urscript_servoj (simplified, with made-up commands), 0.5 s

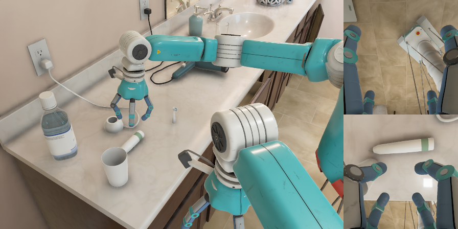R joints 55 60 -33 72 -106 96 23, 557 -437 147, 13 8 -99, -98 12 -12, 55, tips 0 -34 123, 34 0 123, 0 34 123, -34 0 123. L joints 94 19 -65 83 -87 98 -7, 418 -31 216, 0 0 -100, 0 -100 0, 126, tips 0 73 123, 73 0 123, 0 -73 123, -73 0 123. Torso joints 508. Camera 563 228 691, -14 -76 -63, -98 19 -1
right: servoj([0.9665, 1.0449, -0.5787, 1.2642, -1.8417, 1.6736, 0.4046])
right: rq_move(144)
right: set_thumb([0.000, -0.034, 0.123])
right: set_index([0.034, 0.000, 0.123])
right: set_middle([0.000, 0.034, 0.123])
right: set_ring([-0.034, 0.000, 0.123])
left: servoj([1.6482, 0.3281, -1.1377, 1.4447, -1.5154, 1.7129, -0.1213])
left: rq_move(0)
left: set_thumb([0.000, 0.073, 0.123])
left: set_index([0.073, 0.000, 0.123])
left: set_middle([0.000, -0.073, 0.123])
left: set_ring([-0.073, 0.000, 0.123])
set_torso([0.508])

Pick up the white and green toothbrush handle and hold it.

right: servoj([1.1443, 0.9004, -0.6673, 0.8882, -1.8955, 1.6320, 0.0813])
